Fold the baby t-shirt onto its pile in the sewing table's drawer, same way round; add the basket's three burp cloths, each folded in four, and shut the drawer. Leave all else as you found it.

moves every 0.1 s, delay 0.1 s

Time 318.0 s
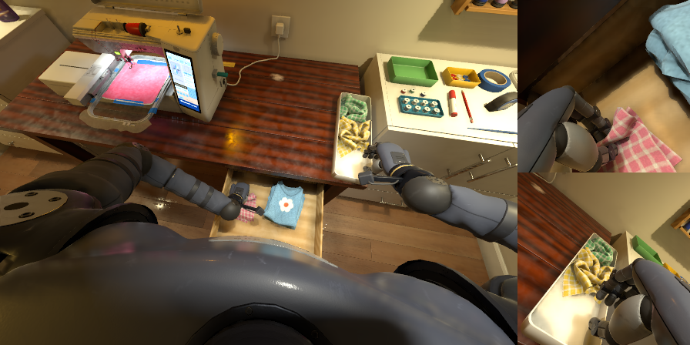C565 R588620317505596529517471594024t515527625i521566625m504566625r488567622l473569609e642557232 L488695311500600502482502402007t514471625i521448626m504450626r488451622l472446609e421601306

Lt504469488i498515493m500506495
Lt505459481i498521490m501510494
Li497520490m501511494l500501500
hold
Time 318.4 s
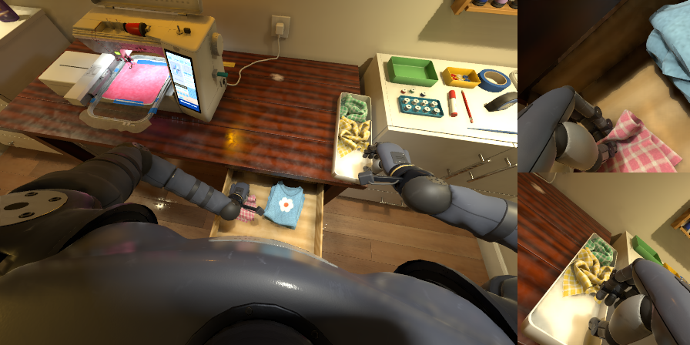C565 R588620317505596529517471594024t515527625i521566625m504566625r488567622l473569609e643557233 L488695311500600502482502402002t515467624i523450625m505450625r487452622l473451609e421601306

Lt505463482i497522489m500512494
Lt505462482i498523489
Lt505462481
Lt505462481i497524488m504512494
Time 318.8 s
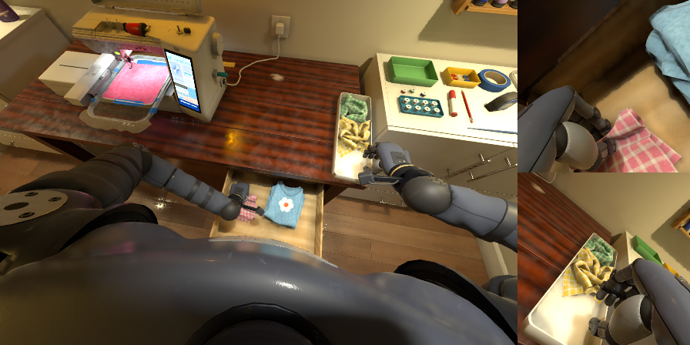C565 R588620317505596529517471594024t515527625i521566625m504566625r488567622l473569609e642557233 L488696311500600502482502402001t515466624i521449626m502450625r487452622l472451609e421601306

hold
Lt506461481m504513494
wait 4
L499498499499500500500
L499494498498500500500
L500489498498500500500t505460480
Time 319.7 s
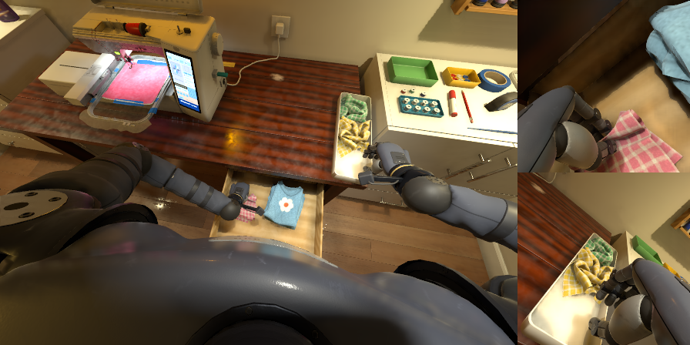C565 R588620317505596529517471594024t515527625i521566625m504566625r488567622l473569609e642557232 L488695311500600502482502402001t515466624i522450626m502451626r487452622l472451609e421600306

L500484498497500501500
L499479498496500501500e494487508
L499476496496500501500e494486509
L499475495497500501500e493488507
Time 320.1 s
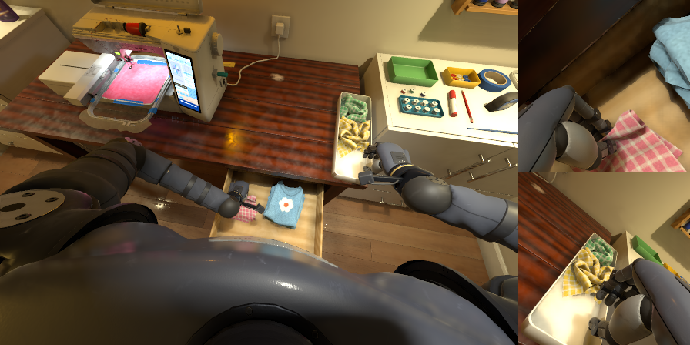C565 R588620317505596529517471594024t515527625i521566625m504566625r488567622l473569609e643557232 L488688310499600497482497402001t515466624i522450626m502451626r487452622l472451609e418597308

L499475494498500500500e493489505
L501476492498500500500
L501476491498500501500
L502476492498500501500
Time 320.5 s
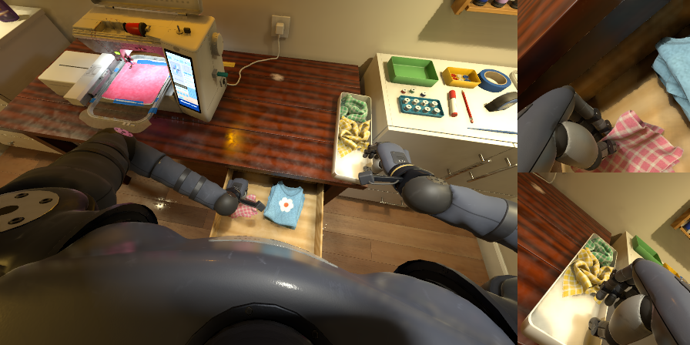C565 R588620317505596529517471594024t515527625i521566625m504566625r488567622l473569609e643557232 L488677307499600493482493402001t515466624i522450626m502451626r487452622l472451609e415592311

L503475494498500500500
L503475496e500490507
L504475498499501500500
L506475498499502500500
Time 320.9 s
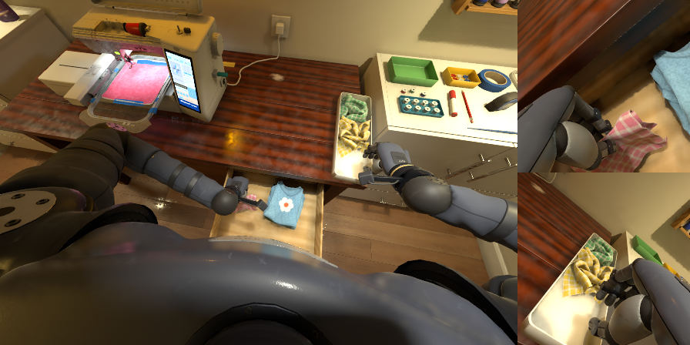C565 R588620317505596529517471594024t515527625i521566625m504566625r488567622l473569609e643557232 L489666304499600491482491402001t515466624i522450626m502451626r487452622l472451609e414588313

L506476499499503501500
L506479499
L506483499500502500500
L504487499
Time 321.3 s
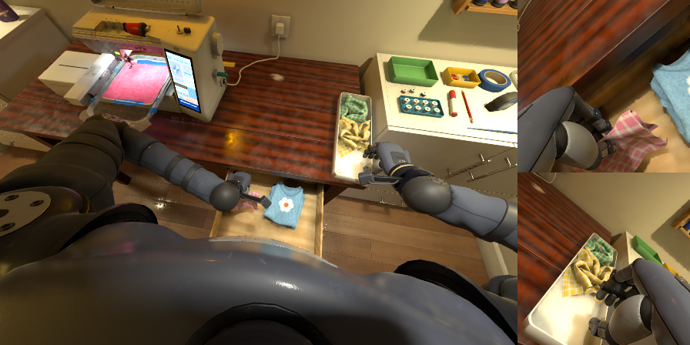C565 R588620317505596529517471594024t515527625i521566625m504566625r488567622l473569609e643557232 L491655303498599490479490403001t515466624i522450626m502451626r487452622l472451609e415585315

L503491499e503495505
hold
hold
L500500500
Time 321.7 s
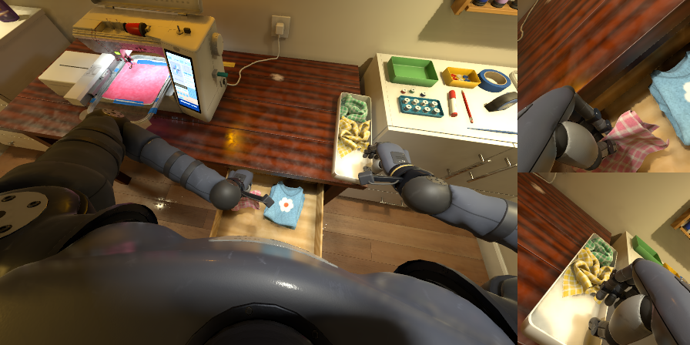C565 R588620317505596529517471594024t515527625i521566625m504566625r488567622l473569609e643557232 L493651303498599490478490403001t515466624i522450626m502451626r487452622l472451609e416583317

hold
hold
hold
hold
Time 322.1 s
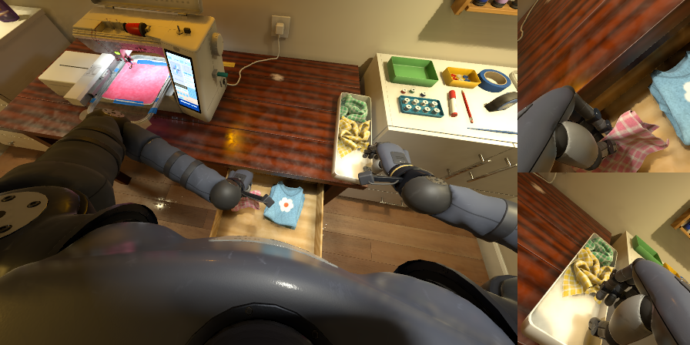C565 R588620317505596529517471594024t515527625i521566625m504566625r488567622l473569609e643557232 L493651303498599490478490403001t515466624i522450626m502451626r487452622l472451609e416583317

hold
hold
hold
L501496501499501500500
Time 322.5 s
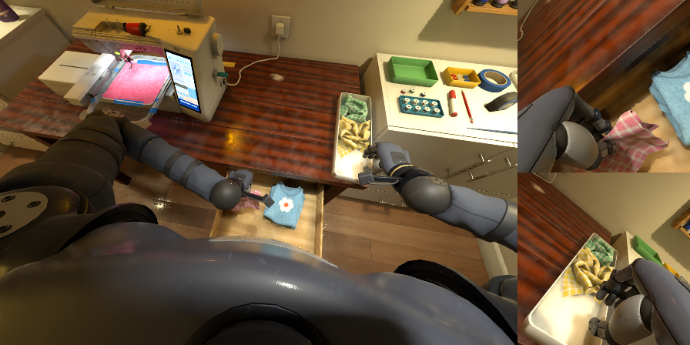C565 R588620317505596529517471594024t515527625i521566625m504566625r488567622l473569609e643557232 L493651303498599490478490403001t515466624i522450626m502451626r487452622l472451609e416583317

L501492503
L502488505498500500500
L503486507496499501500
L504483511495500502500
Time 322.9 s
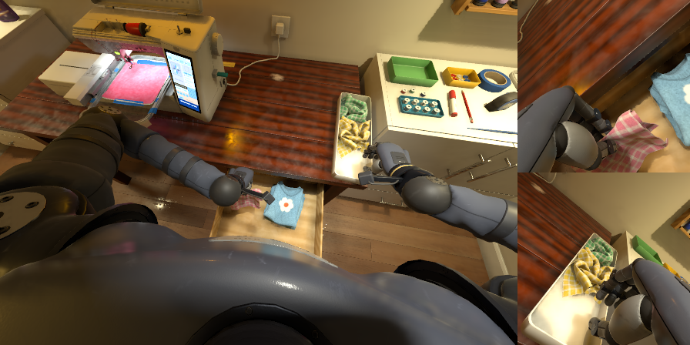C565 R588620317505596529517471594024t515527625i521566625m504566625r488567622l473569609e643557232 L493648304498599488477488403001t515466624i522450626m502451626r487452622l472451609e416581318

L505482515494500502500
L506488521494499501500e500482508
L505494525495498501500
L505497527495498501500
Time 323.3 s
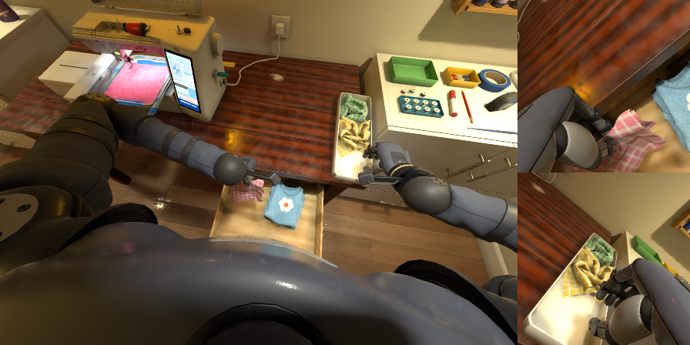C565 R588620317505596529517471594024t515527625i521566625m504566625r488567622l473569609e643557232 L495641311495598480478479405001t515466624i522450626m502451626r487452622l472451609e416574321

L505498527496498500500
L504499526496498500500
L504500526497498501500
L505500526498499501500e506493505
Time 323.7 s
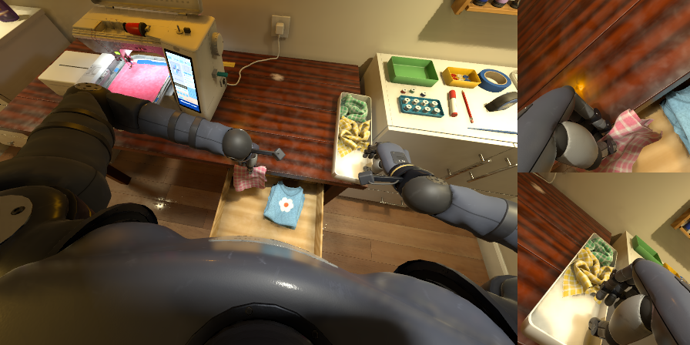C565 R588620317505596529517471594024t515527625i521566625m504566625r488567622l473569609e643557232 L497640322495596473482473406001t515466625i522450626m502451626r487452622l472451609e416571322

L505501526e506492505
L505503526
L505503525
L504504521
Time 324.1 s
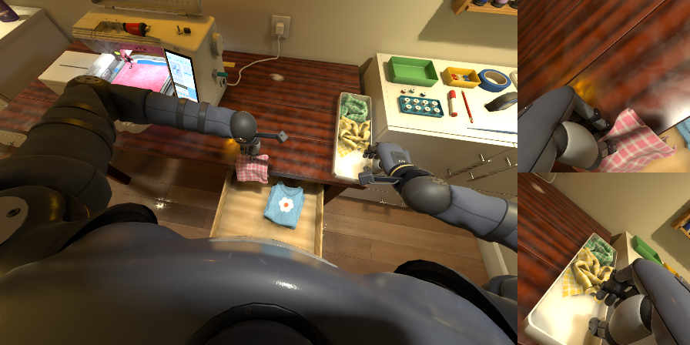C565 R588620317505596529517471594024t515527625i521566625m504566625r488567622l473569609e642557232 L499641334494596471483470406001t515466625i522450626m502451626r487452622l472451609e418568324

L503504517
L502503513
L502502509
L501501504
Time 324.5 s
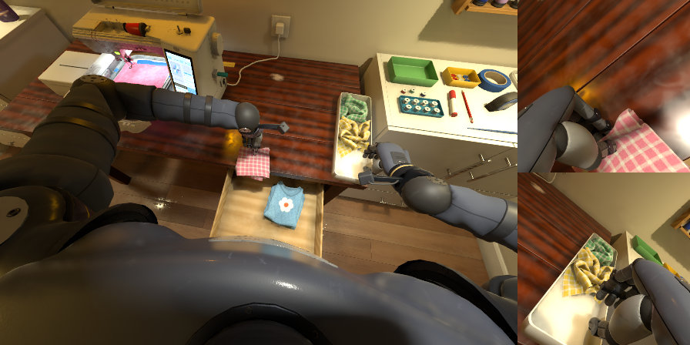C565 R588620317505596529517471594024t515527625i521566625m504566625r488567622l473569609e642557232 L501643342495596471483471406001t515466625i522450626m502451626r487452622l472451609e421568325

hold
hold
hold
hold
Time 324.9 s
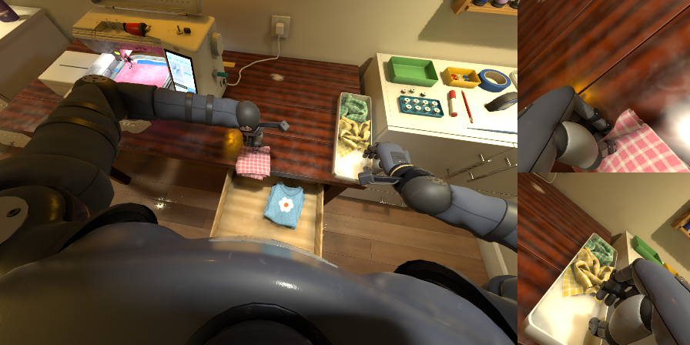C565 R588620317505596529517471594024t515527625i521566625m504566625r488567622l473569609e643557232 L501643343495596471483471406001t515466625i522450626m502451626r487452622l472451609e421569325

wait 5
L500500500501500500500
L500500500503500499500
L499501499505500499500
L499501498507500499500
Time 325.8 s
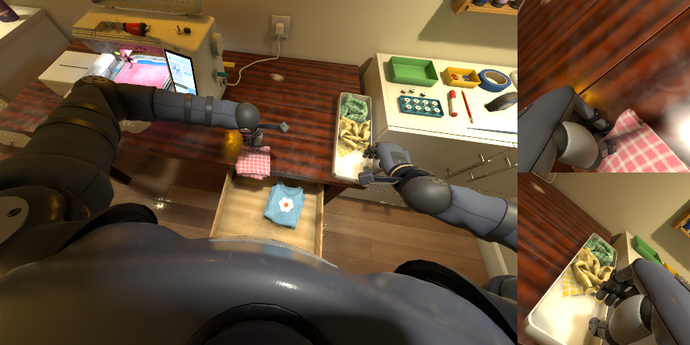C565 R588620317505596529517471594024t515527625i521566625m504566625r488567622l473569609e642557232 L501643343495597474483474405001t515466625i522450626m502451626r487452622l472451609e421569325

L500501497509500498500
L500501497511500498500
L499502498510500498500
L499502498508500498500e499502499
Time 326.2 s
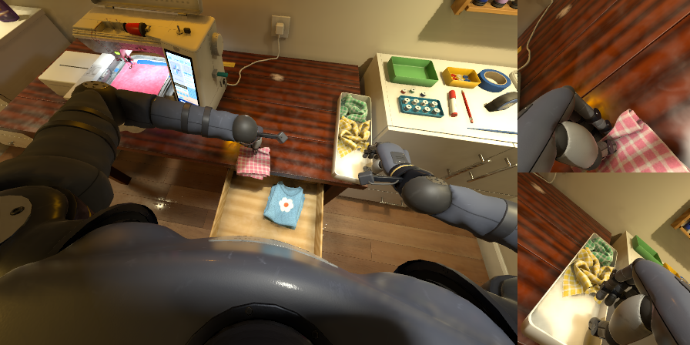C565 R588620317505596529517471594024t515527625i521566625m504566625r488567622l473569609e643557232 L501644343498599489482488402001t515466624i522450626m502451626r487452622l472451609e419571324

L499501499506499499500
L500501499504500500500
L500502499502500500500
hold
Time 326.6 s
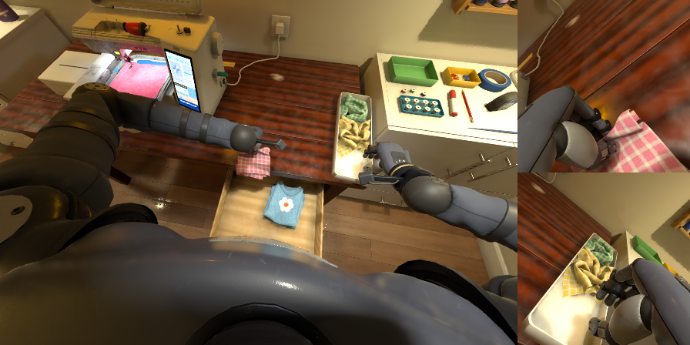C565 R588620317505596529517471594024t515527625i521566625m504566625r488567622l473569609e642557232 L501643342499600497482497402001t515466624i522450626m502451626r487452622l472451609e419572323

hold
Lt505461481
L499501500501500500500t504466485i497519491m503510494r500498500l499498500
L499502500t502484494i499501499m502497498r499493500l498491501
L499502500502500500500t500504499i499487500m501486499r498479502l499479501
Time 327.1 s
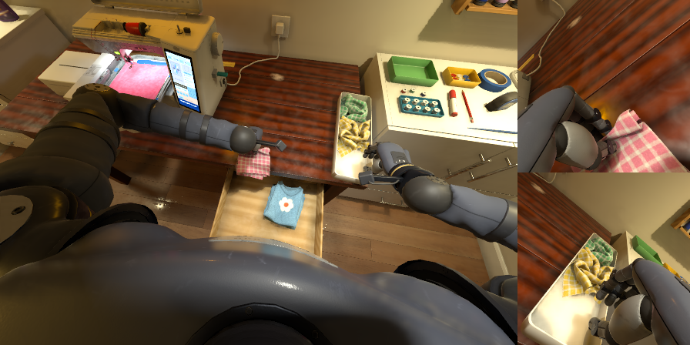C565 R588620317505596529517471594024t515527625i521566625m504566625r488567622l473569609e642557232 L501644342500600498482498402001t515466625i522449626m502450626r487451622l472450609e419572323

Lt500511500i499483500m501485500r500482500l500483500
L500501500t500514501i499481500m502485499
Lt500512501i500490499r501495499l502494499
Lt500508500i500498499m501496500
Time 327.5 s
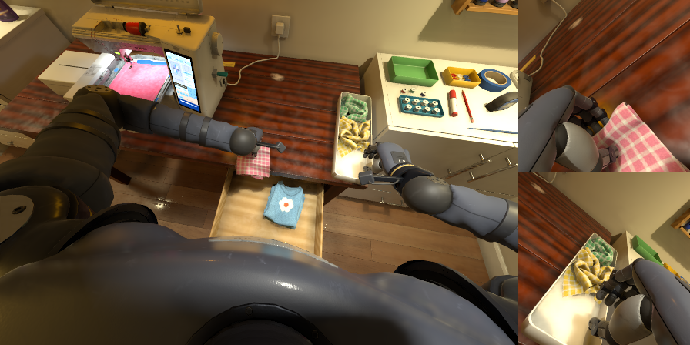C565 R588620317505596529517471594024t515527625i521566625m504566625r488567622l473569609e643557232 L501644342500600500482500402028t515474624i521430626m504433625r487432622l471431610e419573323

hold
Li500502500
Lt501501500
hold
